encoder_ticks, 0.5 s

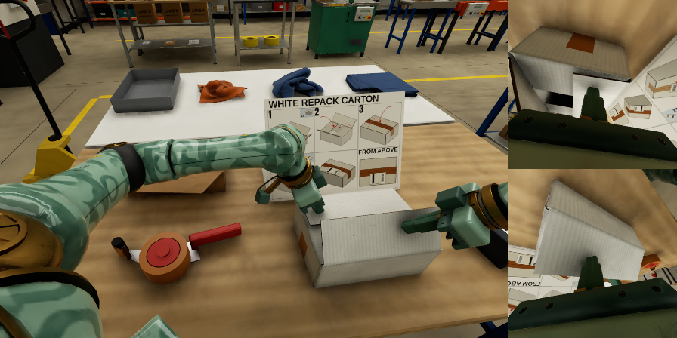R joints 86 23 -84 74 123 -74 -24, 560 -11 163, -1 56 -83, -100 -1 0, 0. L joints 60 47 -60 108 85 -81 32, 526 166 124, 35 -35 -87, 71 71 0, 0. Torso joints 328. Base. Head 38 41. Camera 136 52 572, 59 46 -66, 61 -79 0
3022,2305,1091,2895,3452,1209,1770,0,2726,2579,1365,3277,3019,1124,2410,0,328,0,0,2048,2480,2515

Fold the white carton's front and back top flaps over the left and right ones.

2973,2214,1103,2742,3429,1225,1687,0,2726,2578,1363,3274,3020,1123,2408,0,327,0,0,2048,2479,2515
